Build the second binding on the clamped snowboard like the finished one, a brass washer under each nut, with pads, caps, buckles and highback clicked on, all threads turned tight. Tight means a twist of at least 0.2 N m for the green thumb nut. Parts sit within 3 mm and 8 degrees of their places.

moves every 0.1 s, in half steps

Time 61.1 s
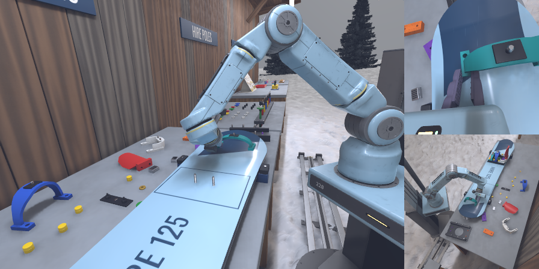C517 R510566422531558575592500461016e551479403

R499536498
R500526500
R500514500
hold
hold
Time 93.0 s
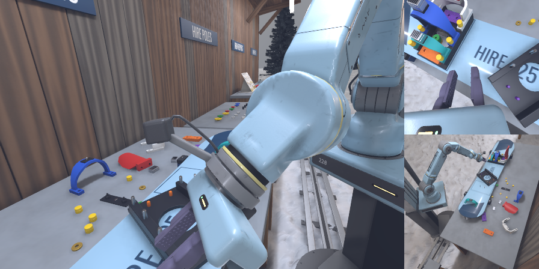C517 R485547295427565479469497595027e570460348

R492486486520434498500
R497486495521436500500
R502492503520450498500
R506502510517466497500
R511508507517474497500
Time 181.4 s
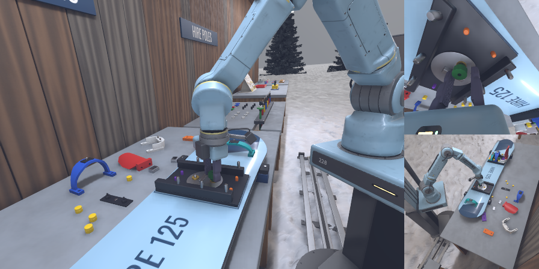C517 R504566364499600502558502418032e560455370

R509500508501390502500
R507500508500432500500
R504500502500478500500
hold
hold
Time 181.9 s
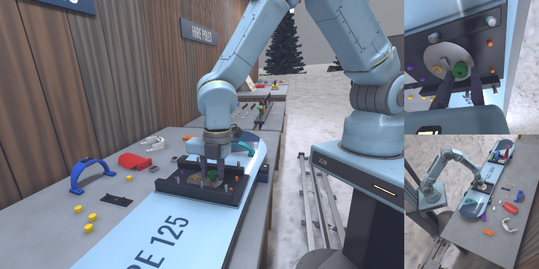C517 R505566365499600501591502459032e559453377

R496500505499500498500
R493500508499500498468
R495500507
R499500503
hold
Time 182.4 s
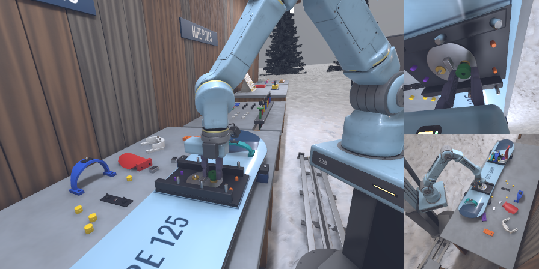C517 R504566366499600501591501459024e558453379

hold
hold
R500500500500504500500
R499500498500528500500
R498500497500556500500
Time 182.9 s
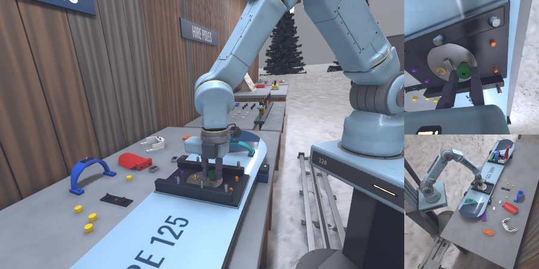C517 R504566366499600501587501451024e559453378

R495500496499580498500
R495500496497596499500
R494502497498604501500
R494502497499608498500e510516448
R494502497499608498500
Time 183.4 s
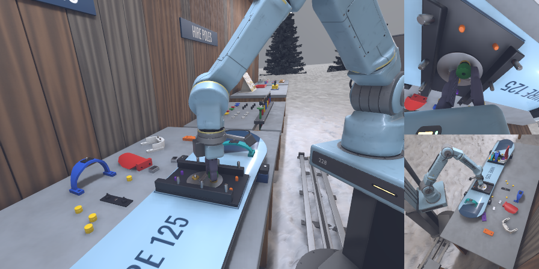C517 R502566365499600501520501402024e560456367

R495502498497608499500
R496502500497606499500
R496502500497606499500
R496502500497606499500
R498502501497606499500
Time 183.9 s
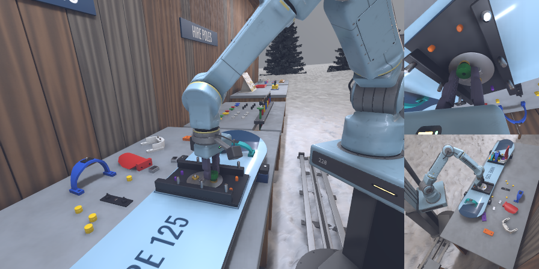C517 R499565367500600502429501430023e562462356

R498504501497608499500
R498504501497604502500e507532455
R499504503497606502500
R499504503498606501500
R501504502498608501500
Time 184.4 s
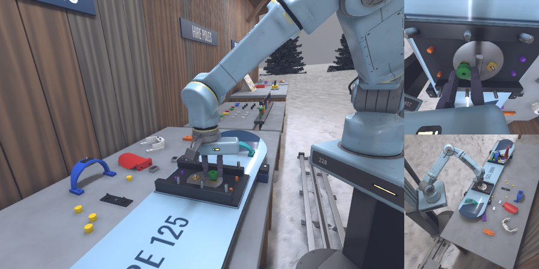C517 R499565370501600501402500521023e563470345

R500504500498602504500
R500504500499578503500
R497504499499554503500
R496504498499542503500
R495504498499540503500
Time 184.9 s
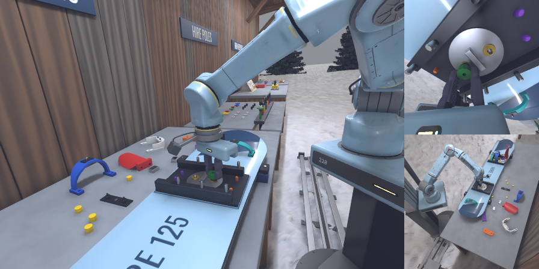C517 R501565371501600501436500577023e565476338

R495504498499540503500
R495504498499540503500
R496504500499540503500e506526478
R496504500499540503500
R496504500499540503500
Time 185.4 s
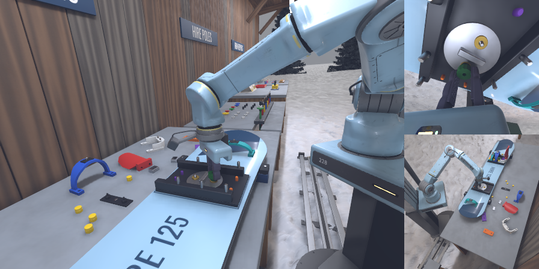C517 R502565371501600501467500595023e566481334

R496504500499540503500
R496504500499540503500
R496504500500542504500
R496504500502540503500
R496504500501538502500
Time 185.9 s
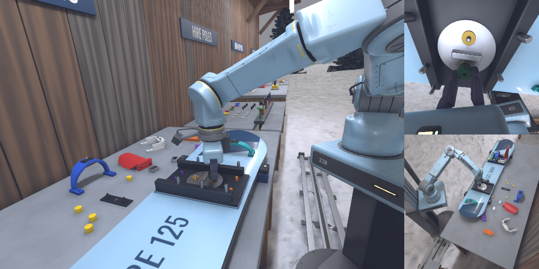C517 R503565371500600501504499600023e567486330

R494504501501524502500
hold
hold
R492504502501518502500
R495504503501534502500
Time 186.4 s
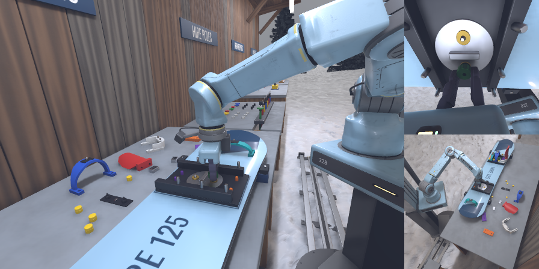C517 R503565370501600500519500598023e567487329

R495504503501540502500
R497504502501540502500
R495504503501540502500
R495504503501540502500
R495504503501540502500
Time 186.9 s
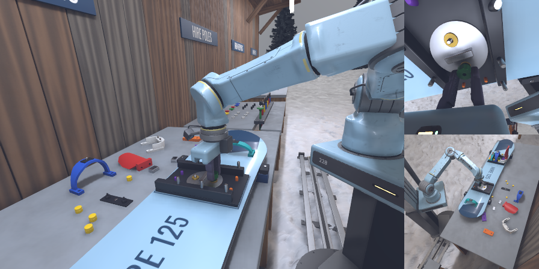C517 R504565370501600500552499585023e568492326

R495504503501538502500
R495502503501524502500
R494502506502510503500
hold
hold
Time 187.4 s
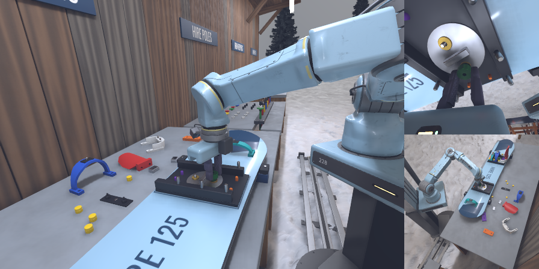C517 R505565369501600500567499575022e569495325

R492502507501502502510
R492502507501502502509
hold
hold
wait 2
R497502499501498502500
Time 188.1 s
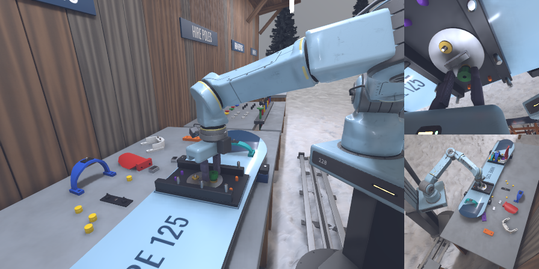C517 R504565370500600501567499574032e568495325

R503502498501494502500
R506502499500484500500
R502502503500452500500
R492500507500422500500
R489500504500402500500
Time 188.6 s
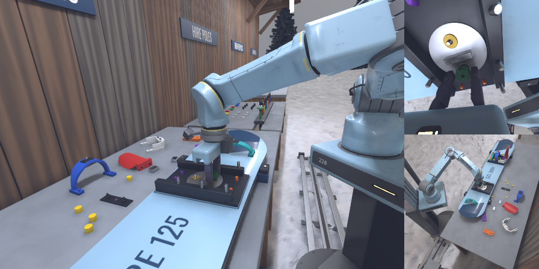C517 R504566371499600501538500592032e568490327

R487500501502392499500
R486500499502390499500
R486500496500390500500e488460535
R487498494500386500500
R487498489502386499500
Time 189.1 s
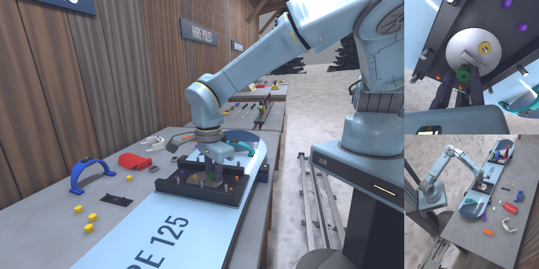C517 R500566370499600501440499580032e565478337

R489498485502386499500
R494500485500394500500
R498500492500434500500
hold
hold
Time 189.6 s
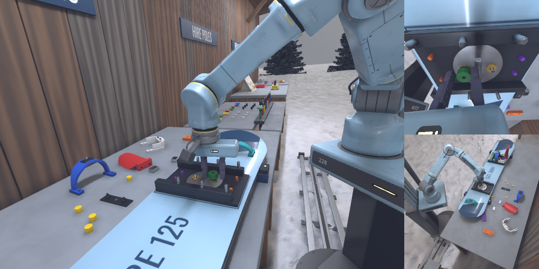C517 R499566368499600501402499520032e564470345

R500500500
hold
R504500502499500498500
R505500504499500498468
hold
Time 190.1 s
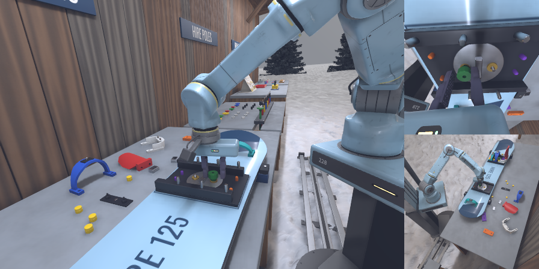C517 R499566368500600500402500521032e563470345

hold
hold
hold
hold
hold
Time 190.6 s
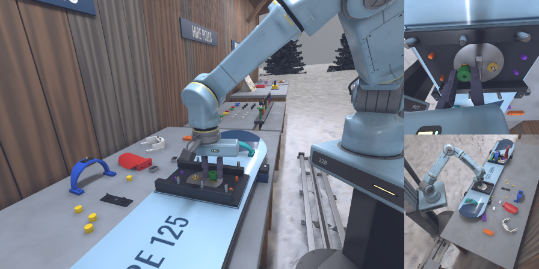C517 R499566368500600500402500521024e563470345

hold
R501500502500502500500
R501500502500516500500
R502500503500532500500
R503502505500538500500
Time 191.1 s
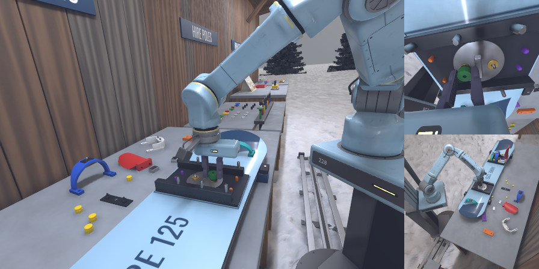C517 R499566369500600500407500536023e564471344

R503502505500538500500
R503502505500538500500
R503502505500540500500
R503502505500540500500
R503502505500536500500
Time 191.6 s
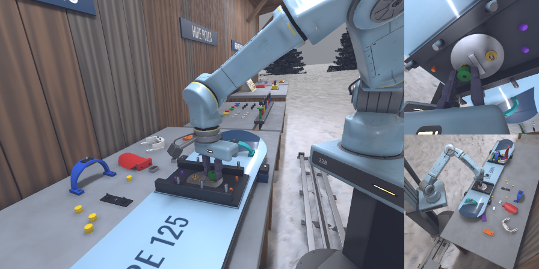C517 R500566370500600500425499567023e564474340

R502502503500522500500
R501502502500508500500
hold
hold
R502502503500516500500
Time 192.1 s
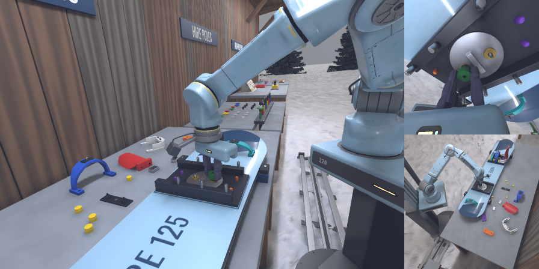C517 R500566370500600500431499573023e565475339

R504502502500532500500e503518485
R505502504500538500500
R505502504500540500500
R505502504500538500500
R505502504500538500500
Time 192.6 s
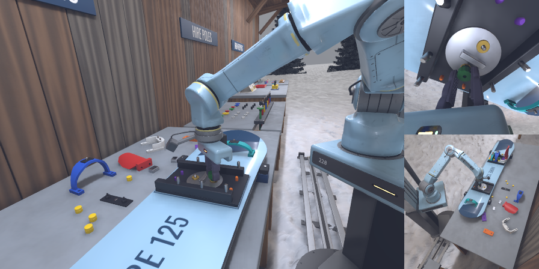C517 R501566370499600501460499592023e566480335

R505502504500540500500
R504502502500538500500
R504502502500524500500
hold
hold
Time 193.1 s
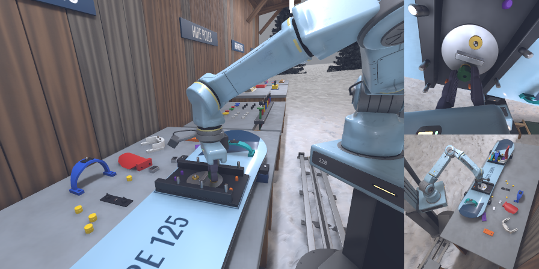C517 R501566371499600501481499598023e566483333

R503502501500516500500
R504502502500532500500
R505502502500538500500
R505502502498538501500
R505502502498540501500
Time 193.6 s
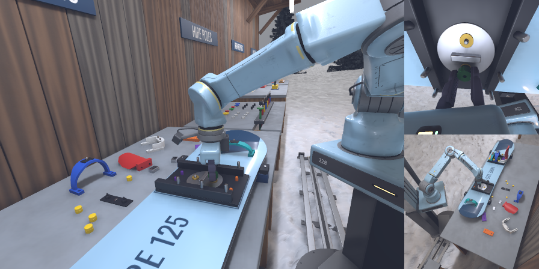C517 R502566371499600500511500599023e567486330

R505502502500538500500
R505500502500540500500
R505500502500536500500e502524487
R503500501499522498500
hold
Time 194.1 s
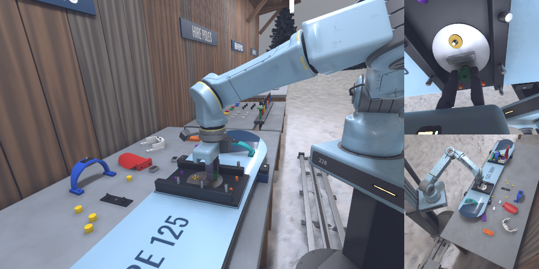C517 R503566370500600501538500592023e568491327

R501500502500502500500
hold
hold
R503500501500516500500
R503500501500532500500
R504500500498538501500
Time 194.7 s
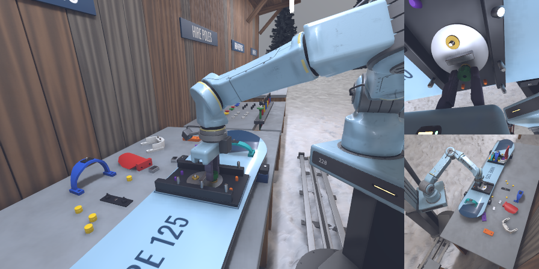C517 R503566370499600501549500587023e568492326

R504500500498540501500
R504500500500540500500
R503500501500540500500
R503500501500540500500
R502500499500536500500
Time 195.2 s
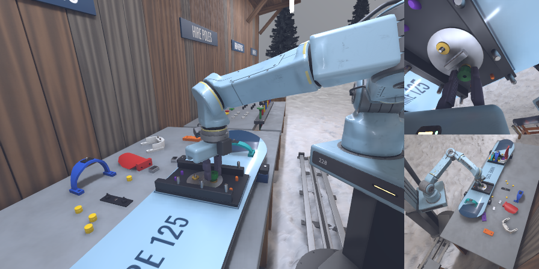C517 R504566370499600501577500564023e569498324

R501500502500522500500
hold
R499500503
hold
R499500503500502500510
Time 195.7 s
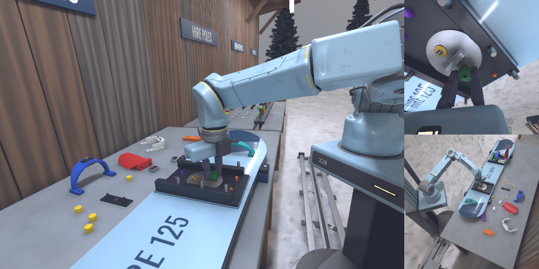C517 R505566369500600501583500556023e569499323

R499500503498502501508
hold
hold
R502500499500498500500
R503500501500494500500
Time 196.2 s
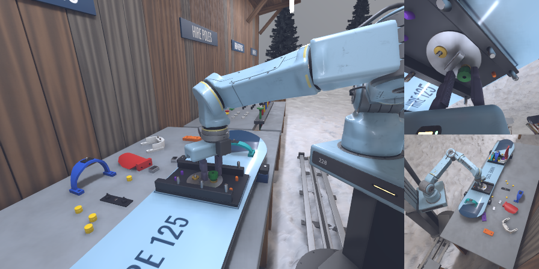C517 R505566370499600500583501556031e569499323

R504500502500484500500
R498500505502454499500
R492500507502422499500
R488500507500400500500
R487500505500390500500
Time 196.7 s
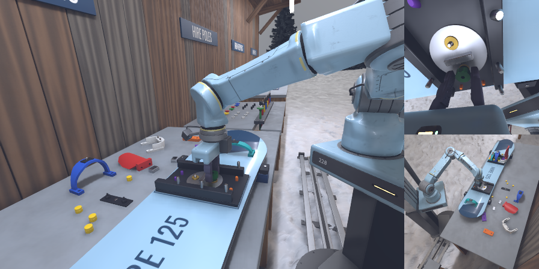C517 R503566371500600500534500594031e568491327

R487500501500388500500e488454532
R486500499500388500500
R486498496500386500500
R485498495500386500500
R482498489501388502500
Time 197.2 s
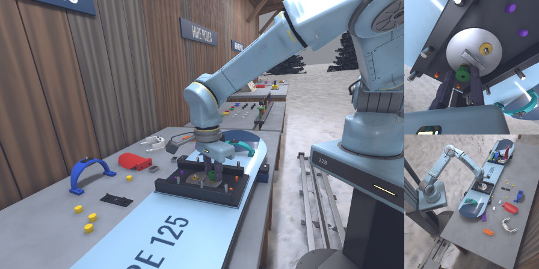C517 R499566371500600500435500576031e564478337

R489500488503396501500
R495498491500434500500
R497500499499476498500
hold
R502500499
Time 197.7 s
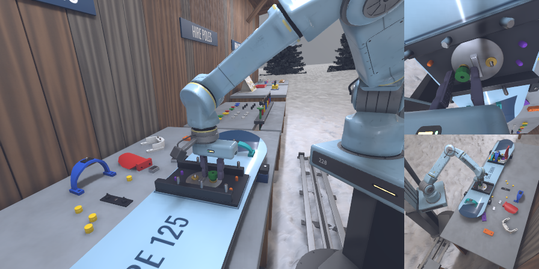C517 R498566369500600500410500544031e563473343

hold
hold
R504500500501502502500
R506502499501502502468
hold
R502500499
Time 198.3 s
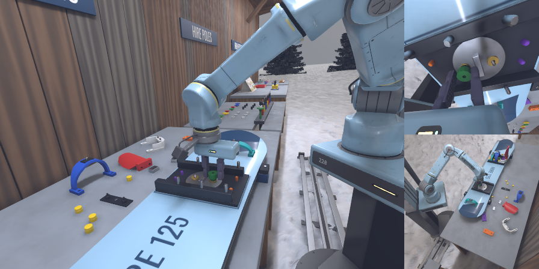C517 R499566369499600501410499545025e564472342

hold
hold
hold
R500500500500502500500
R501500502500516500500
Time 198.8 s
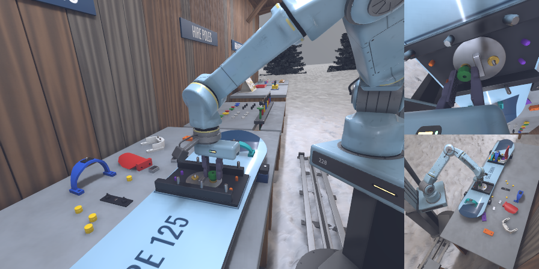C517 R499566369499600501411499545023e564472342

R502500503500532500500
R502500503500540500500
R504500502500538500500
R504500502500538500500e505520481
R504500502500540500500
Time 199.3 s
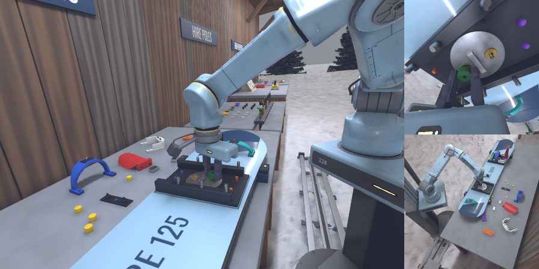C517 R500566370499600501430499571023e565476338

R505500504500540500500
R504500502500538500500
R504500502500524500500
hold
R501500502500504500500
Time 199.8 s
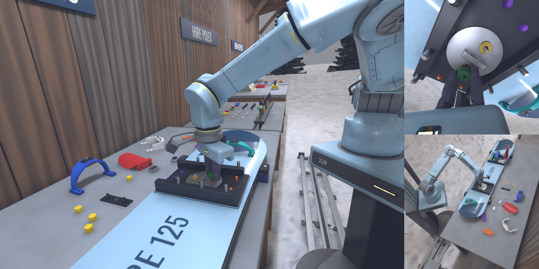C517 R500566370500600501449499586023e565479336

hold
R501500502500506500500
R503500501501518502500
R504500502501534502500
R505500502500542500500
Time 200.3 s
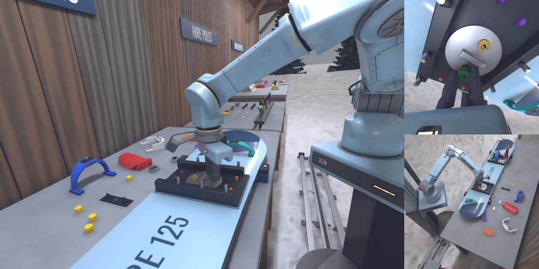C517 R501566370500600501460499591023e566480335

R505500502500542500500
R505500502500542500500
R505500502500544500500
R505500502500544500500
R504500500501540502500
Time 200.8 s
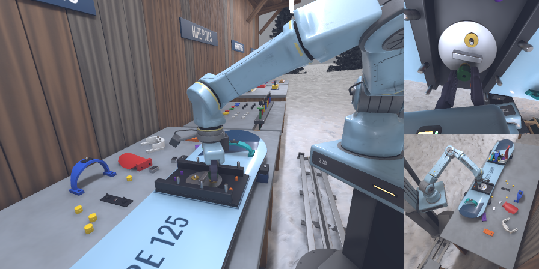C517 R502566371500600501495499600024e567484331

R503500501501526502500
hold
hold
R500500500500518500500
R503500501500536500500
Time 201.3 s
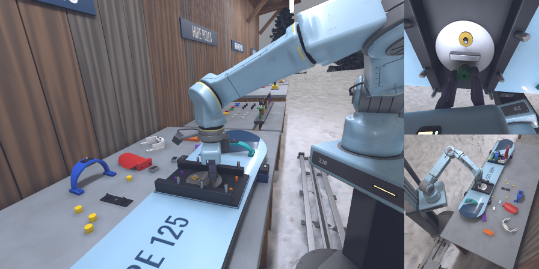C517 R502566371499600501510499600024e567486330

R504500500500542500500
R504500500500540500500
R503502501500540500500
R503502501500538500500
R503500501500542500500
